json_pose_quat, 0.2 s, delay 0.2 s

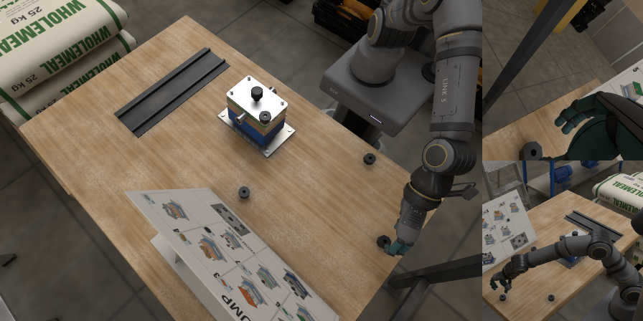R 499 326 921, 0 0 -100, 96 29 0, 40, tips 13 13 104, 20 66 105, 6 65 105. Base. Camera 825 200 1603, -30 -32 -90, -70 72 -2
{"arm": {"position": [0.499, 0.326, 0.921], "rotation": [0.001, -0.595, -0.804, 0.000], "gripper": 0.040, "thumb": [0.013, 0.013, 0.104], "index": [0.020, 0.066, 0.105], "middle": [0.006, 0.065, 0.105]}, "base": [0.000, 0.000, 0.000]}

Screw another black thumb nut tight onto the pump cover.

{"arm": {"position": [0.498, 0.324, 0.890], "rotation": [-0.003, -0.595, -0.804, 0.001]}}
